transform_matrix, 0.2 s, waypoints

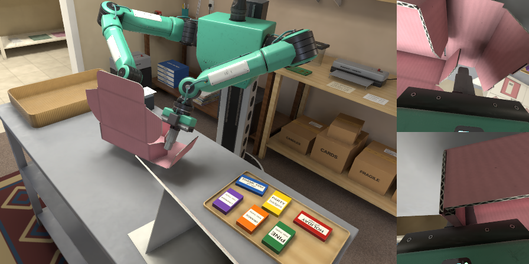R 718 -191 904, 55 -2 -84, 3 100 -1, 9. L 734 77 935, 51 -7 -85, 3 100 -6, 0. Base. Camera 1412 531 1528, -75 -38 -55, -49 87 6
right matrix: -0.836 0.029 0.548 0.718 0.020 1.000 -0.023 -0.191 -0.548 -0.008 -0.836 0.904; gripper: 0.009
left matrix: -0.857 0.028 0.515 0.734 -0.008 0.998 -0.069 0.077 -0.515 -0.063 -0.855 0.935; gripper: 0.000
base: 0.000 0.000 0.000

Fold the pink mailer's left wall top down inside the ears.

right matrix: -0.836 0.029 0.549 0.717 0.022 1.000 -0.020 -0.192 -0.549 -0.005 -0.836 0.904; gripper: 0.000
left matrix: -0.828 0.030 0.559 0.726 0.027 1.000 -0.014 0.045 -0.559 0.003 -0.829 0.930
